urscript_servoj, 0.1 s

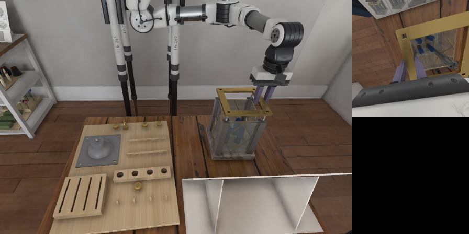R joints -86 97 87 81 84 93 7, 659 420 241, 1 1 -100, -4 -100 -1, 23. Torso joints 672. Base. Camera 1183 65 646, -74 8 -67, 8 100 3
servoj([-1.4953, 1.6931, 1.5271, 1.4066, 1.4633, 1.6269, 0.1213])
rq_move(202)
set_torso([0.672])
set_base([0.000, 0.000, 0.0000])

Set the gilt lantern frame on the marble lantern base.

servoj([-1.4953, 1.6887, 1.5260, 1.4041, 1.4590, 1.6274, 0.1276])
rq_move(255)
